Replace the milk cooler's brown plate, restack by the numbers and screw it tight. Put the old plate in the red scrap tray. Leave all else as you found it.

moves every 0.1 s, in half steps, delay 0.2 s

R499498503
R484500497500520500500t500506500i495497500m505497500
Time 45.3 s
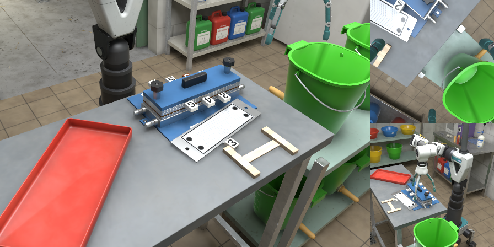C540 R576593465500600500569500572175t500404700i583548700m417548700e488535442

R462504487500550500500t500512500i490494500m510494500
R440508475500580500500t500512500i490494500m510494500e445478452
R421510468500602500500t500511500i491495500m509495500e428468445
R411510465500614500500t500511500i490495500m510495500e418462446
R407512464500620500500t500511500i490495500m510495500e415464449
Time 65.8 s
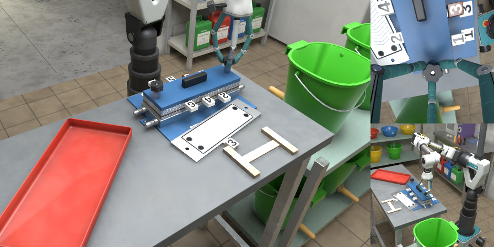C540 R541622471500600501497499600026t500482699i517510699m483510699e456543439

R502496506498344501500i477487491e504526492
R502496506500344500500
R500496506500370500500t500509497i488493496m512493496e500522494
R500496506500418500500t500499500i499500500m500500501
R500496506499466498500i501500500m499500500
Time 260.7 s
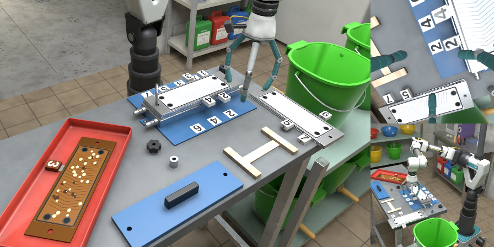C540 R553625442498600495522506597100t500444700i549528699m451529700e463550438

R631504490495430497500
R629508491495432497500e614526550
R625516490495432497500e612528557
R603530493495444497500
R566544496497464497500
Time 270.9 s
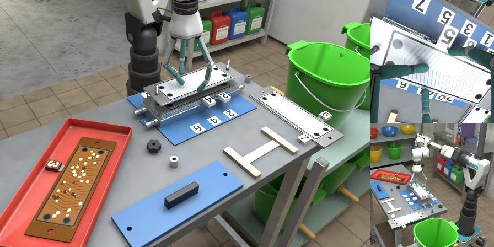C540 R510628448508600506585490552059t500487693i546511699m454511699e414557439

R504516505492500509500
R506504506487500519500t500499500i464490492m536490492
R504496505486500521500t500490503i472495496m528495496
R498496501487500519500t500472506i490505500m510505500
R491496497490500516500t500461506i503513501m497513501
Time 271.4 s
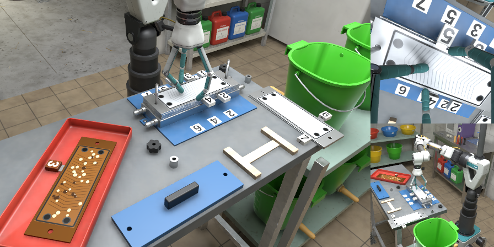C540 R511634449502600502585497553059t500486693i546511699m454510699e417558437

R488494495492500513500t500469503i505514500m495514501
R491496497495500510500i504515500m496515500
R491496497m496512500
Ri500503500m498511500
Ri499499500
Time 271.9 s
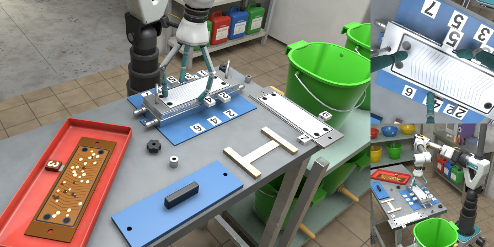C540 R508633447492600496585509553098t500444700i550528700m452525700e424555436

Ri499498500m498507499
hold
hold
R503468503m498505500e493484504
R511440503500496500500
R542432500502478499500m499503500
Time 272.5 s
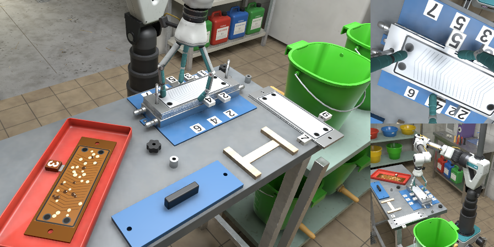C540 R507633447491600496585510552100t500444700i549528700m451530699e424555436

R577446497502460499500m501497500
R609472493504444499500m502495500
R625490490503436497500m502495500e608488496
R631502490503432497500e606494498
R633506490501432496500
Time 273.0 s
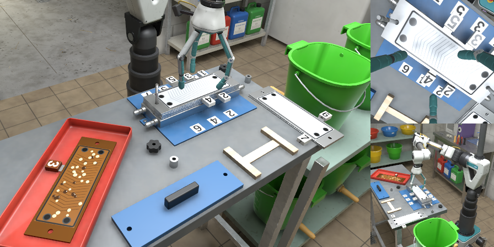C540 R520623445493600496571508570101t500444700i549528700m451530699e433549436

R633508490499432496500
R633508490499430496500
R631508490499430496500
R631508490499430496500e607514521
R633506490499432496500
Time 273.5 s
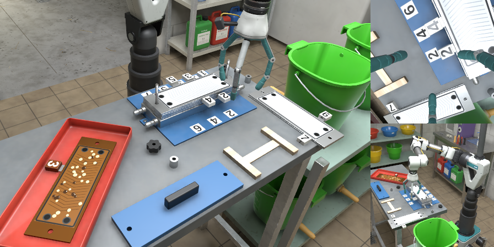C540 R548625442497600494530506595100t500444700i549528700m451529699e457549437

R633506490497432497500
R633508490497432497500
R631510490497430497500
R627516490495432497500e610532551
R618524490495436497500e603534556
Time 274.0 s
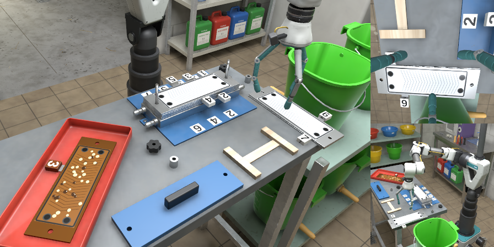C540 R575627439501600494482506598100t500444700i549528700m451529699e480552442

R584538495495454497500e576534541
R547548498
R519538500
hold
hold
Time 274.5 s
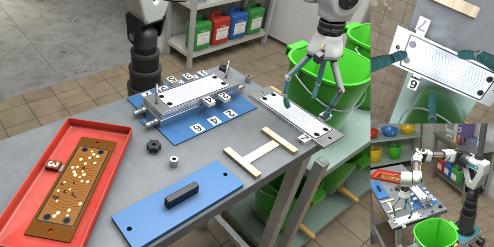C540 R595634437504600493450508586100t500444700i549528700m451528699e499559451

hold
R499498503
R499498503
R499506503
R500522500
R502532499
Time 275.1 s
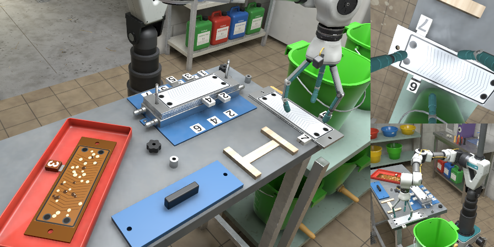C540 R595636437505600492449509586100t500444700i549528700m451528699e499561451

R501534497
R501528502
R501522502
R499516503
hold
